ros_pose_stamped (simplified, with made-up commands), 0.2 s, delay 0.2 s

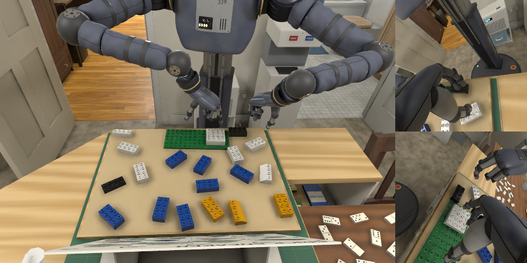R 357 19 92, 2 -12 -99, -18 98 -12, 71, tips 15 -12 123, 16 105 124, 6 44 81, -10 40 66, -22 39 60. L 331 210 99, 0 0 -100, 74 67 0, 39, tips 15 -20 124, 24 -74 125, 6 -74 126, -10 -40 66, -21 -39 60. Base. Camera 1032 123 618, -75 -14 -65, -20 98 2
right_pose: {position: {x: 0.3566, y: 0.0194, z: 0.0923}, orientation: {x: -0.093, y: 0.994, z: -0.059, w: 0.005}}
right_gripper: {position: 0.0715}
right_thumb: {thumb_x: 0.0149, thumb_y: -0.0117, thumb_z: 0.1232}
right_index: {index_x: 0.0160, index_y: 0.1054, index_z: 0.1239}
right_middle: {middle_x: 0.0060, middle_y: 0.0441, middle_z: 0.0813}
right_ring: {ring_x: -0.0103, ring_y: 0.0401, ring_z: 0.0661}
right_little: {little_x: -0.0218, little_y: 0.0386, little_z: 0.0598}
left_pose: {position: {x: 0.3308, y: 0.2104, z: 0.0992}, orientation: {x: -0.406, y: -0.914, z: 0.001, w: 0.000}}
left_gripper: {position: 0.0385}
left_thumb: {thumb_x: 0.0152, thumb_y: -0.0202, thumb_z: 0.1239}
left_index: {index_x: 0.0239, index_y: -0.0737, index_z: 0.1253}
left_middle: {middle_x: 0.0063, middle_y: -0.0739, middle_z: 0.1256}
left_ring: {ring_x: -0.0099, ring_y: -0.0403, ring_z: 0.0660}
left_little: {little_x: -0.0212, little_y: -0.0392, little_z: 0.0596}
base: {forward: 0.0000, left: 0.0000, turn_left: 0.000}

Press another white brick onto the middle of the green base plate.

right_pose: {position: {x: 0.3579, y: 0.0170, z: 0.0922}, orientation: {x: -0.084, y: 0.995, z: -0.059, w: 0.005}}
right_gripper: {position: 0.0615}
right_thumb: {thumb_x: 0.0150, thumb_y: 0.0001, thumb_z: 0.1251}
right_index: {index_x: 0.0147, index_y: 0.0978, index_z: 0.1257}
right_middle: {middle_x: 0.0060, middle_y: 0.0432, middle_z: 0.0753}
right_ring: {ring_x: -0.0103, ring_y: 0.0400, ring_z: 0.0661}
right_little: {little_x: -0.0215, little_y: 0.0386, little_z: 0.0599}
left_pose: {position: {x: 0.3338, y: 0.2095, z: 0.0981}, orientation: {x: -0.406, y: -0.914, z: 0.001, w: 0.001}}
left_gripper: {position: 0.0388}
left_thumb: {thumb_x: 0.0153, thumb_y: -0.0200, thumb_z: 0.1239}
left_index: {index_x: 0.0242, index_y: -0.0737, index_z: 0.1253}
left_middle: {middle_x: 0.0060, middle_y: -0.0744, middle_z: 0.1250}
left_ring: {ring_x: -0.0100, ring_y: -0.0408, ring_z: 0.0661}
left_little: {little_x: -0.0209, little_y: -0.0392, little_z: 0.0601}
